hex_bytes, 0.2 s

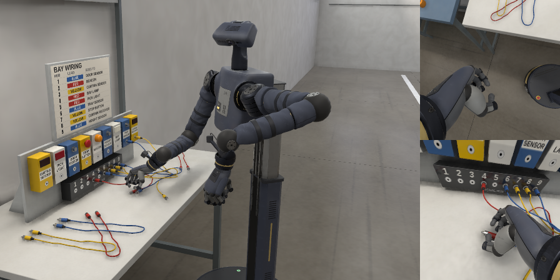R -345 780 1779, -29 88 -37, -79 0 61, 11, tips 18 29 107, 17 66 108, 6 43 74, -10 40 66, -22 39 60. L 54 594 1281, 39 84 37, 75 -52 40, 11, tips 17 -29 107, 18 -65 107, 7 -44 74, -10 -41 66, -21 -39 59. Base. Camera 803, 1 29 96, 100 -2 0

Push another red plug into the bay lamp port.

82D7FF8F480D7FC7E8E3A800800800800800800800800800800800800800800800800800800800800800E3D800800800800800800800800800800800800800800800800800800
